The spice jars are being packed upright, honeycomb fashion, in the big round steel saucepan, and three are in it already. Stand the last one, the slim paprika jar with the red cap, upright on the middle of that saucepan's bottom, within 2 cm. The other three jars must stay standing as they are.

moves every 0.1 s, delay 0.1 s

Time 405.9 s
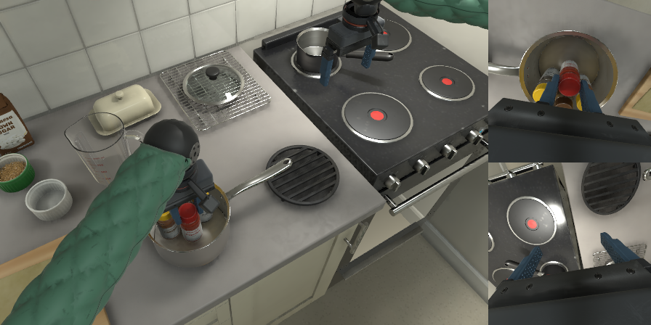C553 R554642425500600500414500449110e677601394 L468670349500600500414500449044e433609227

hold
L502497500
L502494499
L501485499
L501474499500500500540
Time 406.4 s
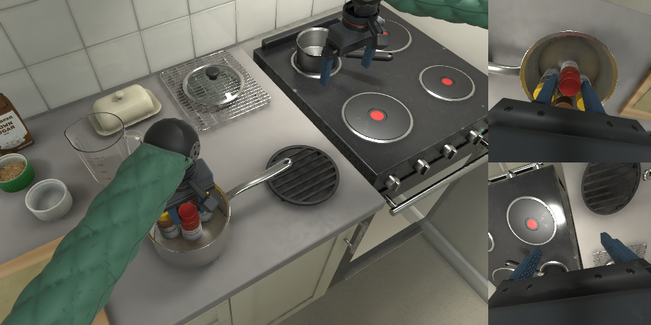C553 R554642425500600500414500449110e677601394 L468669349500600500414500449046e433609227

L501464499500500500540
L502457499500500500540e504485508
L502455500500500500539e505483509
L502461500e505486510
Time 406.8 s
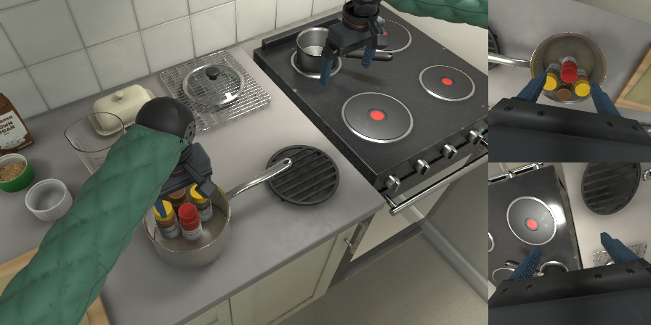C553 R554642425500600500414500449110e677601394 L468655349500600500414500449089e433604226

L501473500
L501481500
L501490499
hold
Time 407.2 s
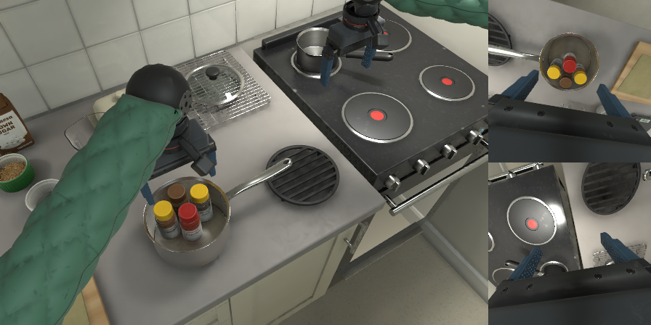C553 R554641425500600500414500449110e677601394 L468642349500600500414500449110e435599227

hold
hold
hold
hold
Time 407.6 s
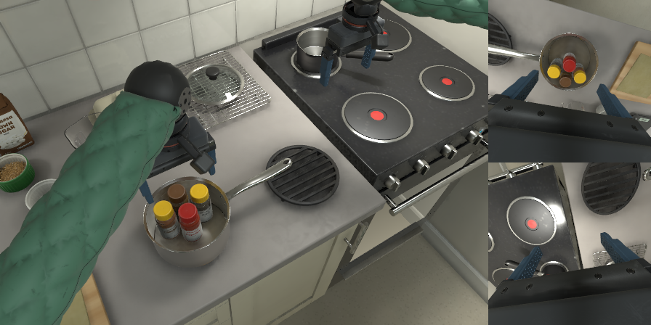C553 R554642425500600500414500449110e677601394 L468642349500600500414500449110e435599227

hold
hold
hold
hold
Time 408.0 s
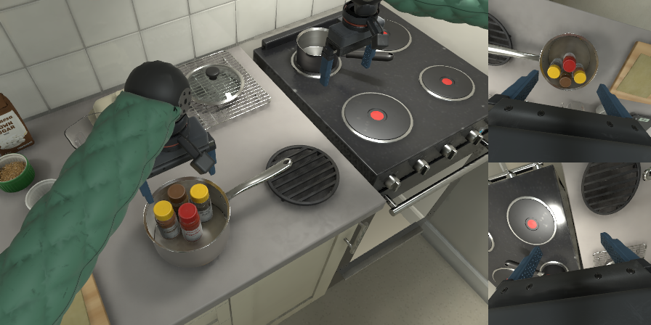C553 R554642425500600500414500449110e677601394 L468642349500600500414500449110e435599227

done
